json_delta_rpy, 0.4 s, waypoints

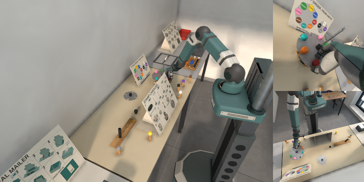R 465 -443 110, -2 -1 -100, 67 -74 0, 35, tips 15 20 124, 24 69 125, 6 71 125. Base. Camera 366 1128 1139, 20 -77 -61, -97 -26 1

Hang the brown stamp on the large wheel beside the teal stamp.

{"arm": {"position": {"x": 0.0, "y": -0.1, "z": 5.4}, "rotation": {"roll": -0.1, "pitch": 0.1, "yaw": -0.1}, "grip": 0.36, "thumb": {"thumb_x": 0.0, "thumb_y": 2.0, "thumb_z": 0.0}, "index": {"index_x": 0.0, "index_y": 2.4, "index_z": 0.0}, "middle": {"middle_x": 1.0, "middle_y": 1.0, "middle_z": 0.0}}, "base": {"forward": -0.2, "left": 0.0, "turn_left": 0.0}}
